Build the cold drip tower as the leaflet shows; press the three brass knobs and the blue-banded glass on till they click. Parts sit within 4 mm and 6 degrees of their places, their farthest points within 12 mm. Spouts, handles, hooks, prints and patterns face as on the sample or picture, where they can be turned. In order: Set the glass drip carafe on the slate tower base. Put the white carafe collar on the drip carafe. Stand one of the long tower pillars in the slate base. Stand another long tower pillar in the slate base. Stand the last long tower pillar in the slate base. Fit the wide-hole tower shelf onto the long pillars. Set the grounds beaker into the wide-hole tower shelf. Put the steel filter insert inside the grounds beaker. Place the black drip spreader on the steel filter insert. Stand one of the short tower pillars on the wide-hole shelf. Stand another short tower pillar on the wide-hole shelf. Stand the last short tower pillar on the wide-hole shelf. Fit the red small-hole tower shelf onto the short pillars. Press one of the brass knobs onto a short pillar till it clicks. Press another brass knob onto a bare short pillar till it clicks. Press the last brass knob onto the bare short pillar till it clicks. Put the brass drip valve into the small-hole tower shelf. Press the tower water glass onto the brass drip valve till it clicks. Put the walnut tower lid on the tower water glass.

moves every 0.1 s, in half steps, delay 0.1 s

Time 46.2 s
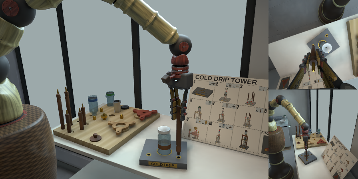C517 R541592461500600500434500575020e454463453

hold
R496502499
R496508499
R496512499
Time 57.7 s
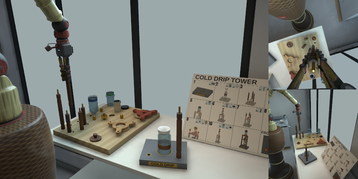C517 R411565551500600501434499575020e382430474

R579454459
R588466457
R593480454
R595490452
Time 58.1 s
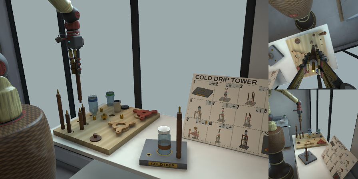C517 R429558542499600500434499575020e385428468

R598498451
R600502451
R598508451
R596512450
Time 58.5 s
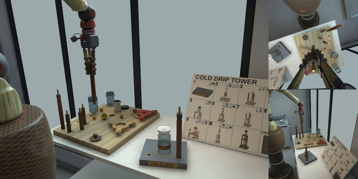C517 R450559532499600500434499575020e392429468

R596514450
R596518450
R597520453
R595522452
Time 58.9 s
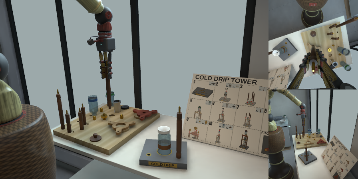C517 R471563522499600500434499575020e403433470

R595524452
R593526452
R593528452
R593530452
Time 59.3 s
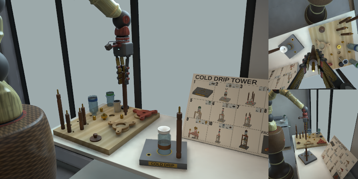C517 R491568512499600500434499575020e417438470

R593532454
R593534454
R591536453
R588538455
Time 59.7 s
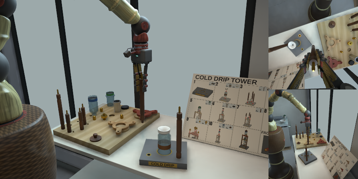C517 R514577501499600500434499575020e432447469

R582540457
R574540462
R561542469
R547540476
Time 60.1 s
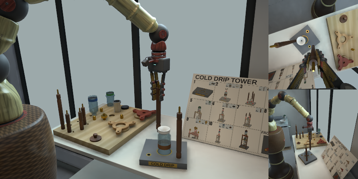C517 R529586493499600500434499575020e445457468

R528534486
R512524493
R503514497
R498506500
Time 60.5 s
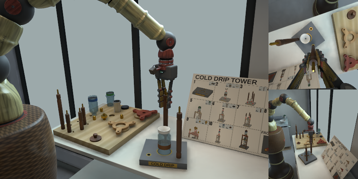C517 R532591492499600500434500575020e449461468

hold
hold
R498498500
hold
hold
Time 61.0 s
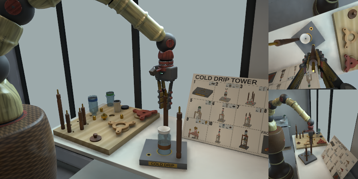C517 R532592492500600500434500575020e450462468

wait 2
R496496501
R493496503
R493494503
hold
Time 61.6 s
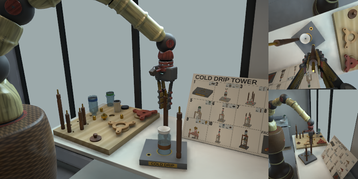C517 R532592492500600500434500575020e449462468

hold
hold
R498502500
R498510500
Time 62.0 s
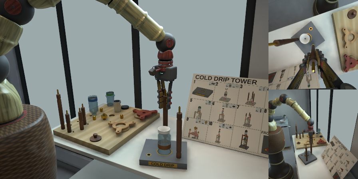C517 R532592492500600500434500575020e449462468

R498514500
R498512500
R496512499
R494512499
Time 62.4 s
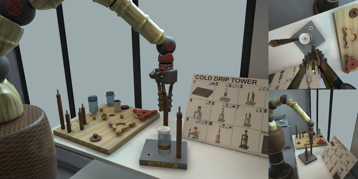C517 R532596492500600500434500575020e451464468

R496512499
R496516501
R496520501
R496522501
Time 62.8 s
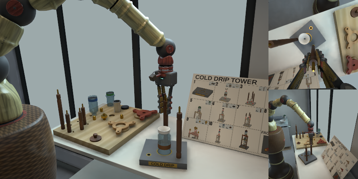C517 R532598492500600500434500575020e452465469

R496520499
R494516499
R494512499
hold
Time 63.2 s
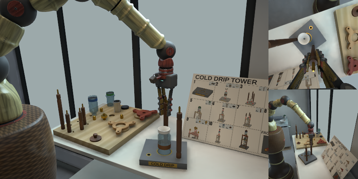C517 R532600492500600500434500575020e453466469

R494504501
R494498501
R494496499
R494496499
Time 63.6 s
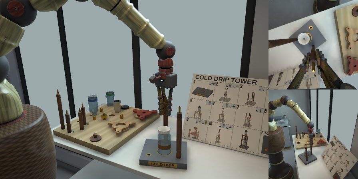C517 R532600492500600500434500575020e452466469

hold
hold
hold
R496496501500500502516
hold
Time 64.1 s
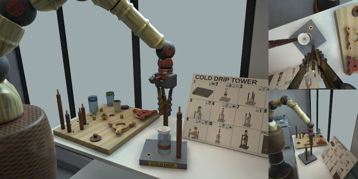C517 R532600492500600500434500575020e452466469

Re513500507
hold
hold
hold
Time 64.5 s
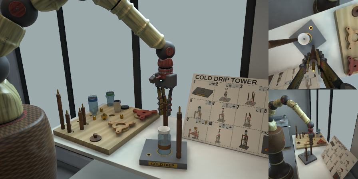C517 R532600492500600500434500575020e452465469

hold
hold
hold
hold
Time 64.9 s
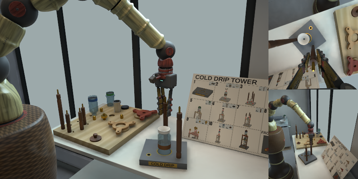C517 R532600492499600500434500575033e453465469

hold
R498494500
R496488499
R496474499
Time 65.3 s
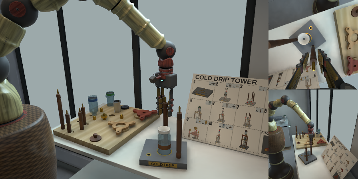C517 R532599492499600500434500575036e452465469

R496460499
R496440499
R496424501
R491418502
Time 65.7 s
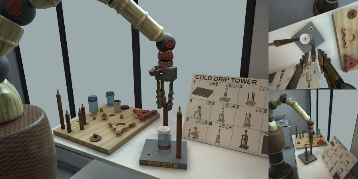C517 R532588492500600500434500575036e448459467

R485422505500500500506
R471432512
R455446518
R433462525
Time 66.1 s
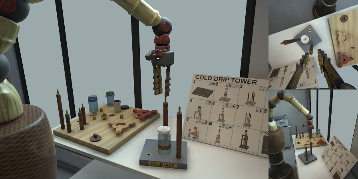C517 R526574494500600500434500575037e439450467

R417472530
R406478536
R399482538
R395486537
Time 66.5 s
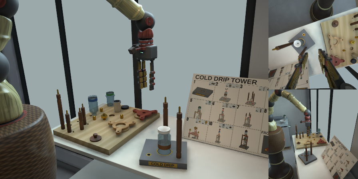C517 R507569502500600500434500575042e425441468

R395488537
R397490538
R397490538
R397492538
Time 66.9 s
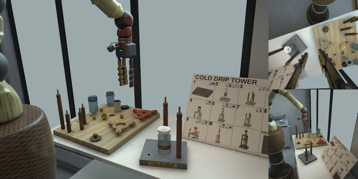C517 R484567511501600500434501575042e411435468

R397494536
R397494536
R397494536
R397496536
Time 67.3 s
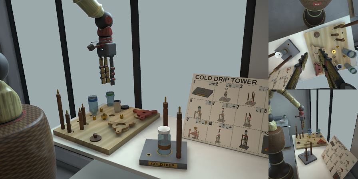C517 R462566519501600500434501575042e398431467

R397498536e464486504
R397498536
R397498536
R397502536
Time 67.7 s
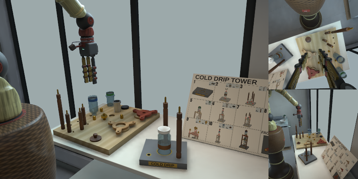C517 R439567528501600499434501575042e389428467

R397502536
R398502534
R398504534
R400508534
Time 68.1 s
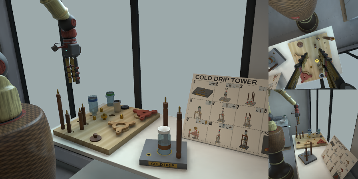C517 R417568536501600500434501575042e382427467

R405512531
R418514526
R433516522
R455516516
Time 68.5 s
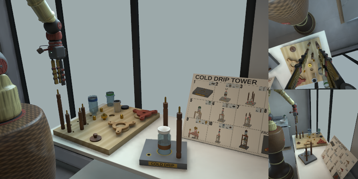C517 R398571542501600499434501575042e378428471

R473514510
R487508503
R494504499
hold
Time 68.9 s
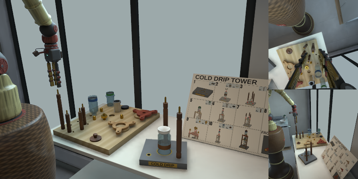C517 R395574544500600500434500575042e377429473

hold
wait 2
R501498496
R503498495
R503498495
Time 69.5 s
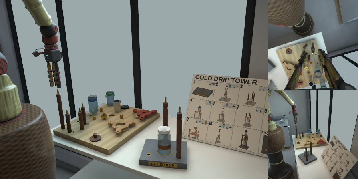C517 R395574544500600500434500575042e378429473

hold
hold
R499504496
R501512496
R501524496
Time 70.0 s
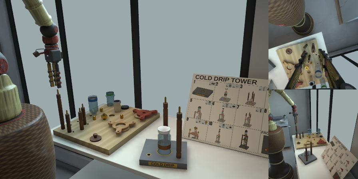C517 R395575544500600500434500575042e378430474

R500536498502500499500
R499548498
R499556498
R500558498
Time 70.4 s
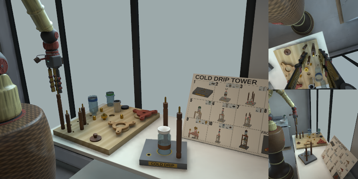C517 R395585544500600500434500575042e380434482

R501556496
R501546496
R499536496500500500471
R499522498
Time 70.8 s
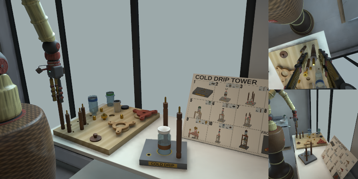C517 R395597544500600500434500575042e382439490

R499514496
hold
hold
hold
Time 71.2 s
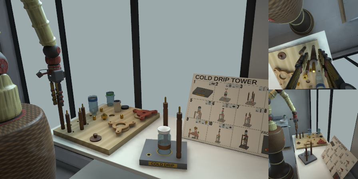C517 R395600544500600500434500575033e382440492

R500496498502500500480
hold
hold
hold
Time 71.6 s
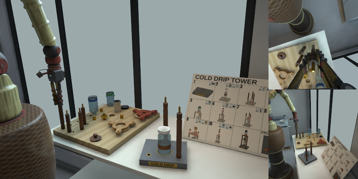C517 R395600544500600501434499575020e382440492

hold
hold
R499494498
R499490498
R499482496
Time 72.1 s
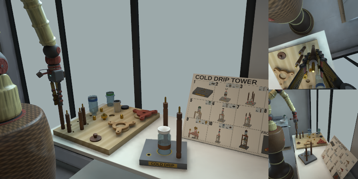C517 R395600544500600501434500575020e382440491

R499472494
R500466484
R500462471
R504464454
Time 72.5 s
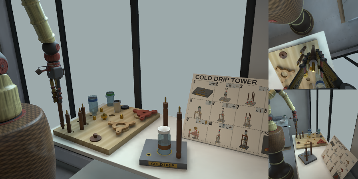C517 R395594542500600501434499575020e381436484

R510468437
R522478421
R535484412498500500500
R549488411
